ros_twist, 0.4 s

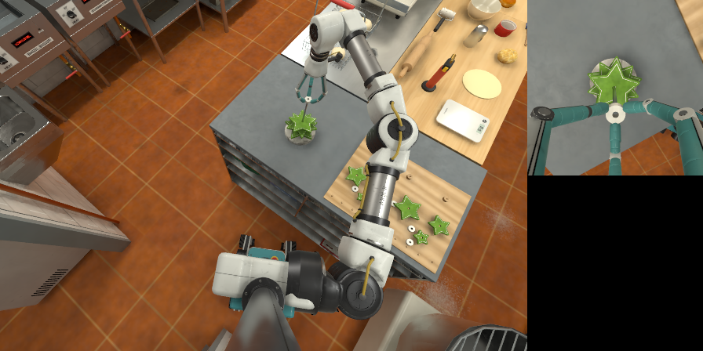R 690 -86 251, -2 -1 -100, -100 2 2, 22, tips 0 -16 199, 15 9 199, -15 9 200. Base. Camera 45 3 1027, 36 5 -93, 14 -99 0

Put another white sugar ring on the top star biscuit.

twist: {linear: {x: 0.001, y: -0.003, z: -0.035}, angular: {x: 0.02, y: 0.05, z: 0.00}}
gripper: {position: 0.007}
thumb: {thumb_x: 0.000, thumb_y: 0.000, thumb_z: 0.000}
index: {index_x: 0.000, index_y: 0.000, index_z: 0.000}
middle: {middle_x: 0.000, middle_y: 0.000, middle_z: 0.000}
cmd_vel: {linear: {x: 0.000, y: 0.000}, angular: {z: 0.000}}
